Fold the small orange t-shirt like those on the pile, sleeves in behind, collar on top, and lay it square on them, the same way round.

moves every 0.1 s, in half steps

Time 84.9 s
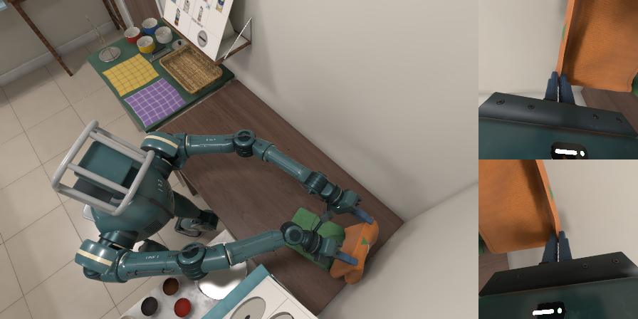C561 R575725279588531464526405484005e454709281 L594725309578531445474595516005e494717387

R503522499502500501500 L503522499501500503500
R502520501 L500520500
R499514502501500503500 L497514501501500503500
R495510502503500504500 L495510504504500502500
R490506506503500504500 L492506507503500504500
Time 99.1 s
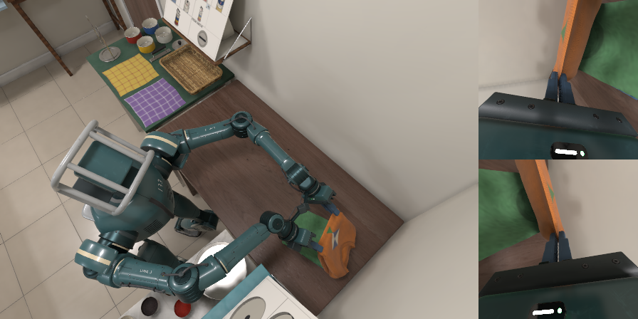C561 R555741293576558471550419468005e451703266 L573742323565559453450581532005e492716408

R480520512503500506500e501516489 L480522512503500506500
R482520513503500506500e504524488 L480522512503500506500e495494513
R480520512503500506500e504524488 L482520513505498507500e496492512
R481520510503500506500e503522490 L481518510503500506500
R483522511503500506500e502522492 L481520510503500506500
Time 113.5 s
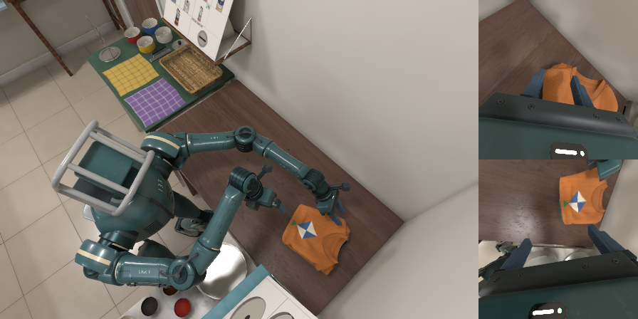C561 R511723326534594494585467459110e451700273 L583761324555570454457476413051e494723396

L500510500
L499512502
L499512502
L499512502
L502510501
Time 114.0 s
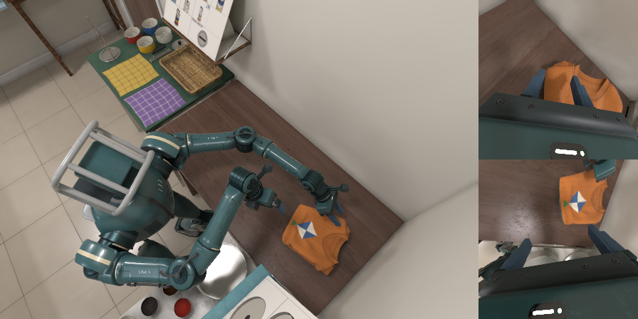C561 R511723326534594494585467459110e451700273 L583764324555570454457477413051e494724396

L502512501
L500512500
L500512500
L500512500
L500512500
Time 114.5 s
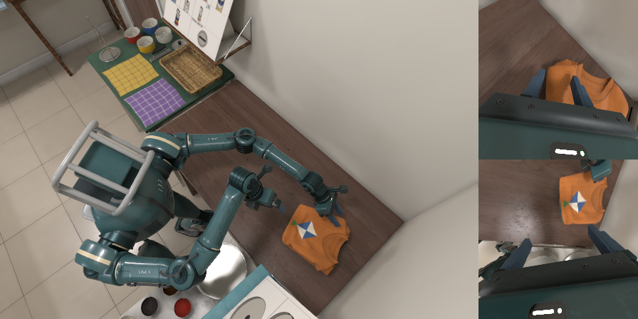C561 R511723326534594494585467459110e451700273 L583767324555570454457476413051e494726396

L500510500500502500500
L500510500
L500510500
L500510500
L500510500
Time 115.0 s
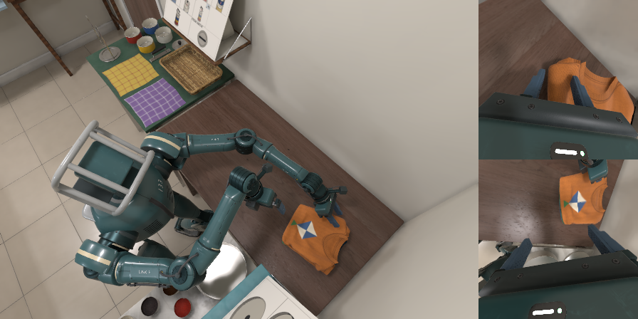C561 R511723326534594494585467459110e451700273 L583770324554570454457476413051e494727396

hold
hold
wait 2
L500502500
L498502499500500500496
L498504499
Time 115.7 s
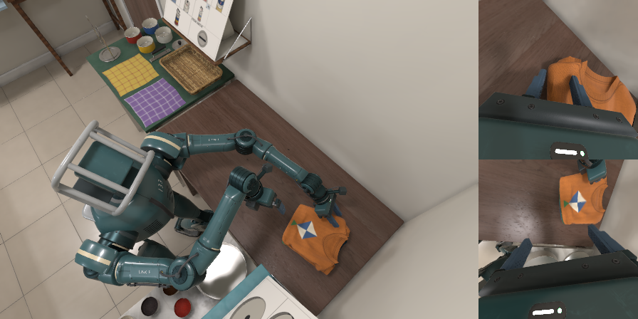C561 R511723326534594494585467459110e451700273 L583771324554570454456476413047e494728396

L499502497500498500500
L499502497
L497500496500500500494
L497500496
L499500497500500500497
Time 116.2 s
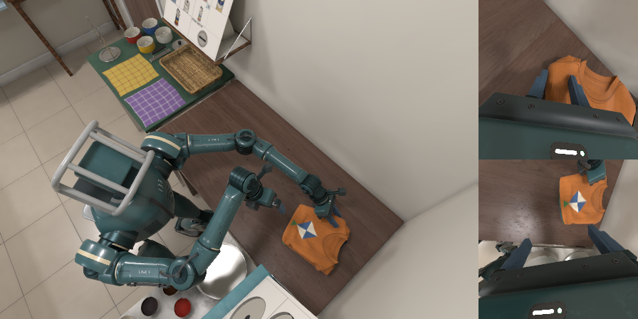C561 R511723326534594494585467459110e451700273 L583771323555570454457476413041e494728396

L499500497
L497500496500500500496
hold
L497498496500500500496
L497498496
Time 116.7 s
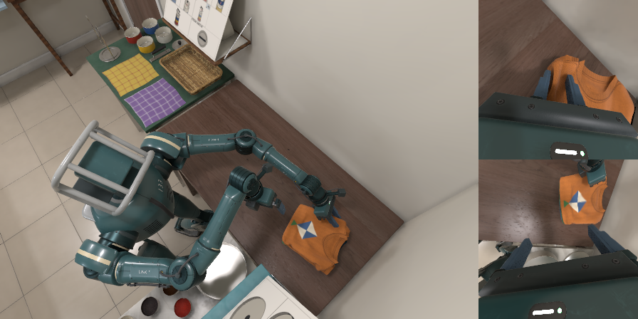C561 R511723326534594494585467459110e451700273 L582771322555570454457476413030e494728395

L497498496500500500495
L498498495
L498496495
L497498496
hold
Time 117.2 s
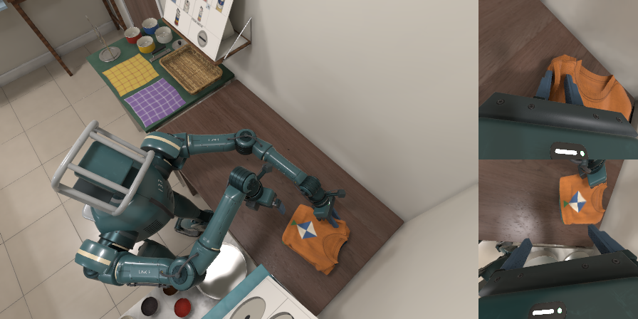C561 R511723326534594494585467459110e451700273 L582770321555570454457476413025e494727395

hold
hold
L498498499500500500497
L499498497500500500504
L499498497500500500506
L498500495500500500505
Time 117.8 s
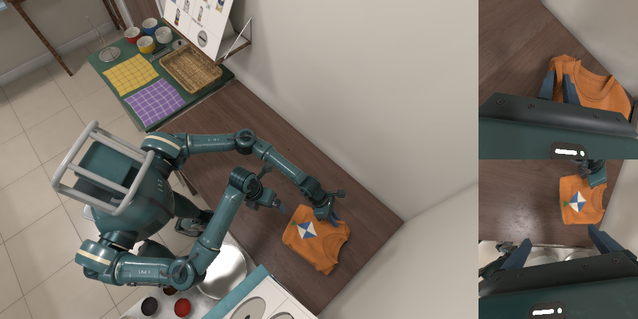C561 R511722326534594494585467459110e451700273 L581770321555570454457476413018e494727395

L498498495
L498498495500500500497
hold
L497500496502500501497
L498498495
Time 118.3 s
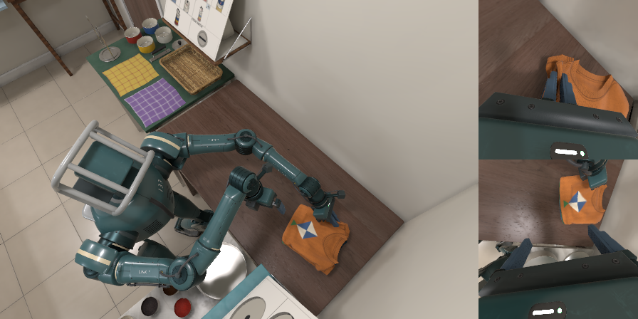C561 R511723326534594494585467460110e451700273 L581770320555570454457477413008e494727395

L498498495500500500497
hold
L499500497
hold
hold
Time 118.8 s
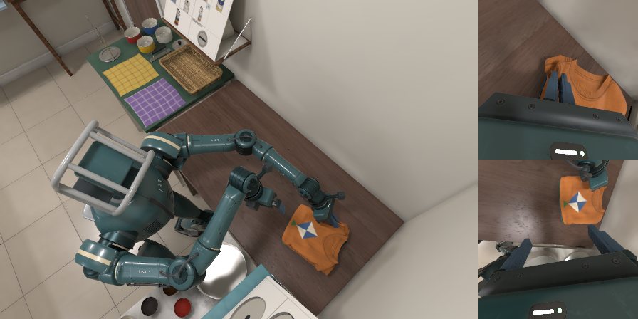C561 R511723326534594494585467459110e451700273 L580769319555570454457477413005e494726394

L500500500500500500490
hold
hold
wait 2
L500502500497498501500
L500502500496498503500
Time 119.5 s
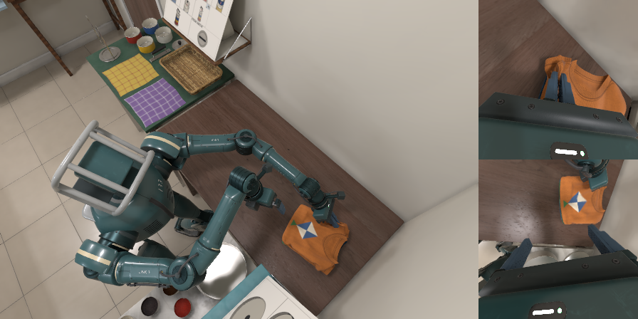C561 R511722326534594494585467459110e451700273 L580769319555570454458476413005e494726394

hold
hold
L500500500496498503500
L500500500491496504500
L502500501487494507500
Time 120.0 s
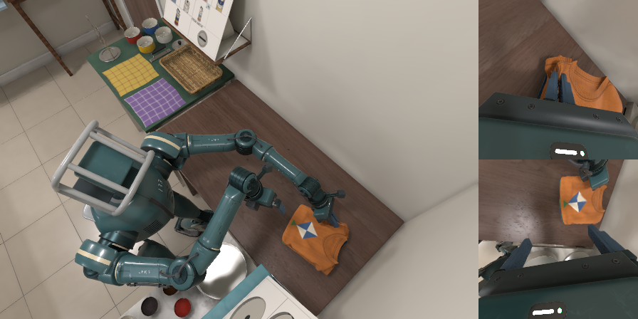C561 R511723326534594494585467459110e451700273 L581769319554569452461470413005e494727395

L500500500486492509500
L500500500484492510500
L500500500482492509500
L502500501481490510500
L502500501481490510500
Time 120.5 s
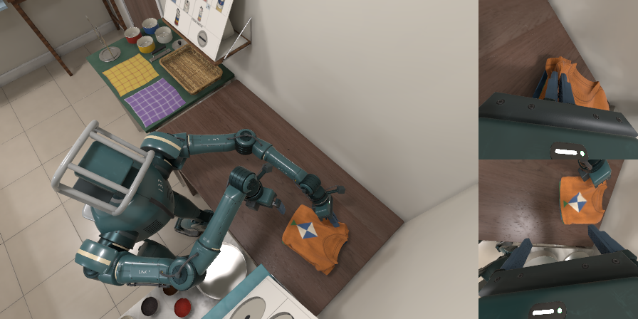C561 R511723326534594494585467459110e451700273 L581769319552566446471454416004e494729396

L502500501484492510500
L502500501484492510500
L501498498486492509500
L500500500490494506510
L500498500495498502508
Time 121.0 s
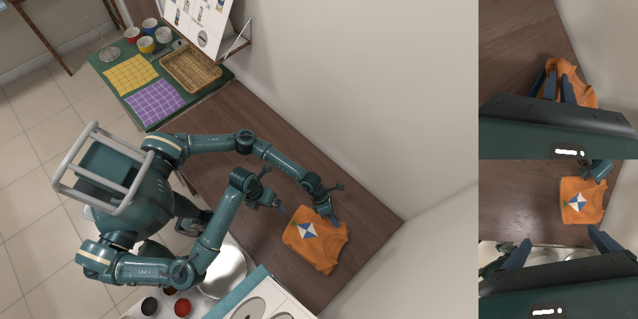C561 R511723326534594494585467459110e451700273 L581769320551563441480443421014e493731398

L502498501497500501506
L502498501
L500498500500500500504
L500498500
L501496503500500500503
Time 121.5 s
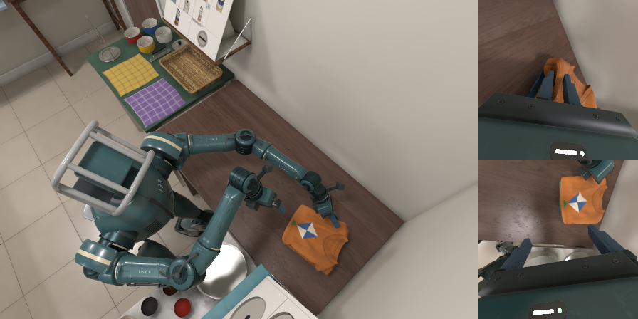C561 R511723326534594494585467459110e451700273 L581768320550563441480442421022e493731398

hold
L502496501
L500498500
hold
hold
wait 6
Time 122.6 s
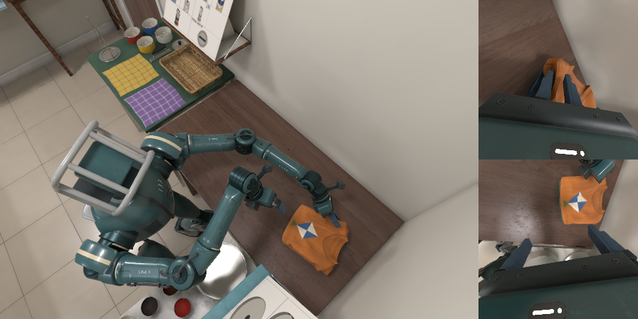C561 R511723326534594494585467459110e451700273 L581768320550563441480442421022e493731398

L503500504501500498500
L503502506504500497500
L505502507505502496500
L507500508506504497500
L508500511507504495500
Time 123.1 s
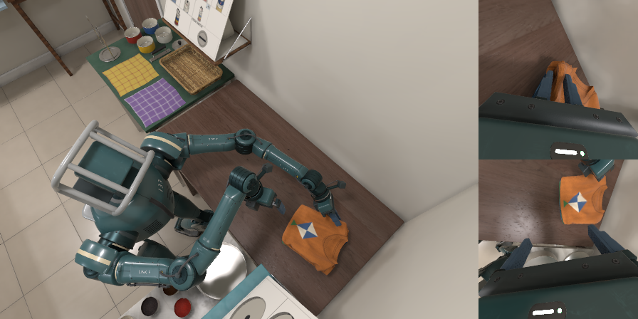C561 R511723326534594494585467459110e451700273 L582768321551564442477445419022e493731398

L507500513507502495500
L507502513508502493500
L509500514508504493500
L509500514508504493500
L508500515508504493500
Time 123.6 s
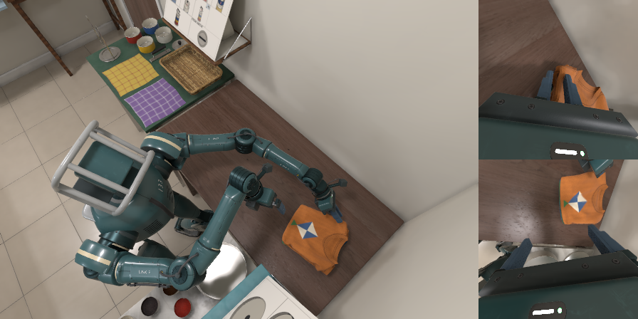C561 R511723326534594494585467459110e451700273 L585768325554564446471453416022e493730398

L508500515510504494500
L509498514510504494500
L507496513508504493500
L505494512507504495500
L505492512507502495500
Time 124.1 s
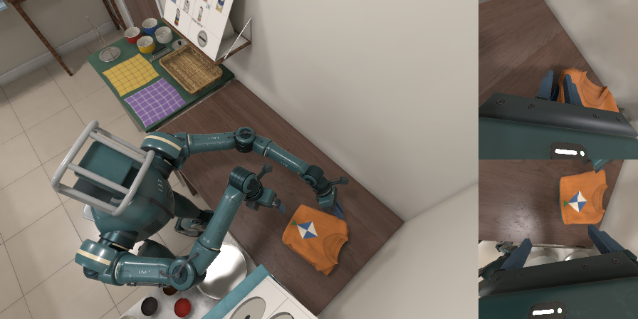C561 R511723326534594494585467460110e451700273 L587767329555566449466462414022e493729399

L504492509507502495500
L504492509505502496500
L505490507504502497500
L503490506504502497500
L501494503504502497500
